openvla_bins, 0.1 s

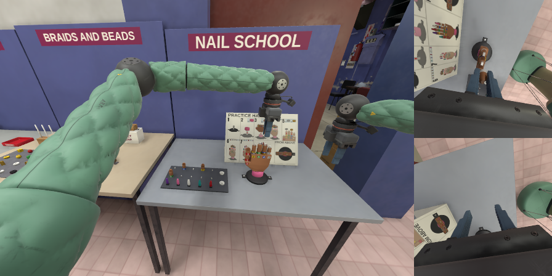R 513 78 616, 0 90 44, -11 44 -89, 53. L 264 -21 656, 0 90 43, -8 43 -90, 16. Camera 522, 0 -90 -44

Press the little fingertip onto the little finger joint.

128 128 128 128 128 128 122 132 131 130 128 128 128 0
